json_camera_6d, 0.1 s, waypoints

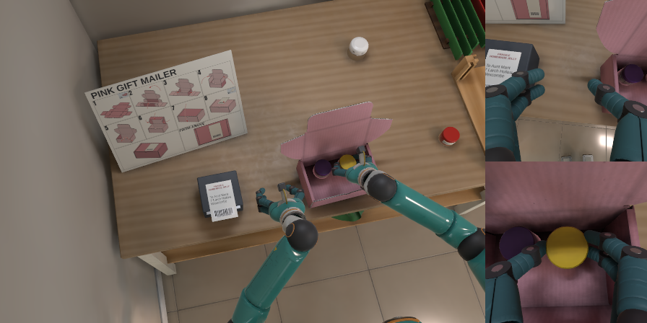R 319 5 1365, -15 -26 95, 97 -24 9, 44, tips 0 -31 145, 12 30 146, -12 32 146. L 92 84 1226, -18 -35 92, 96 -25 9, 55, tips 0 37 146, 12 -35 146, -12 -36 146. Base. Camera 2146, 0 -34 -94
{"right": {"position": [0.319, 0.005, 1.365], "rotation": [-0.204, -0.936, -0.288, 0.967, -0.238, 0.088], "gripper": 0.044, "thumb": [0.000, -0.031, 0.145], "index": [0.012, 0.030, 0.146], "middle": [-0.012, 0.032, 0.146]}, "left": {"position": [0.092, 0.084, 1.226], "rotation": [-0.195, -0.902, -0.386, 0.964, -0.248, 0.094], "gripper": 0.055, "thumb": [0.000, 0.037, 0.146], "index": [0.012, -0.035, 0.146], "middle": [-0.012, -0.036, 0.146]}, "base": [0.000, 0.000, 0.000]}

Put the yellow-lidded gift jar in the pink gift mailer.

{"right": {"position": [0.318, 0.009, 1.383], "rotation": [-0.203, -0.935, -0.291, 0.967, -0.239, 0.093], "gripper": 0.030, "thumb": [0.000, -0.016, 0.140], "index": [0.012, 0.019, 0.144], "middle": [-0.012, 0.019, 0.144]}, "left": {"position": [0.092, 0.084, 1.226], "rotation": [-0.195, -0.902, -0.386, 0.964, -0.248, 0.093], "gripper": 0.055, "thumb": [0.000, 0.037, 0.146], "index": [0.012, -0.036, 0.147], "middle": [-0.012, -0.036, 0.146]}, "base": [0.000, 0.000, 0.000]}
